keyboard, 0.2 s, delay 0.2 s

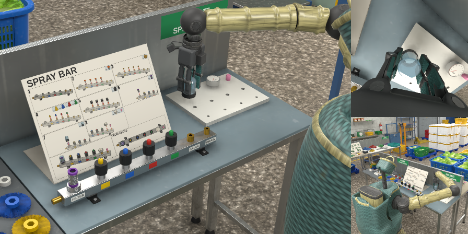R 89 966 1724, -1 100 1, 57 0 82, 43. Base. Camera 1050, 2 54 84, 100 -4 0

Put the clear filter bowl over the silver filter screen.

> d2 r9 s46 q13 x6
